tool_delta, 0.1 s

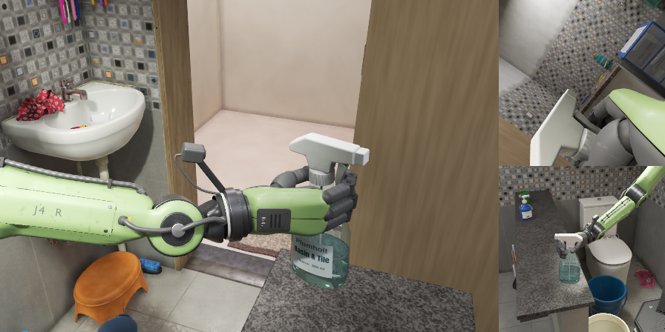R 113 298 530, 59 -1 81, 81 0 -59, 15, tips 15 35 121, 20 69 124, 4 60 123, -12 66 122. Camera 506, 0 48 88, 100 -1 0

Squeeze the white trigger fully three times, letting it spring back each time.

R501500500500500500485t505525490i500480495m501496498r500498500
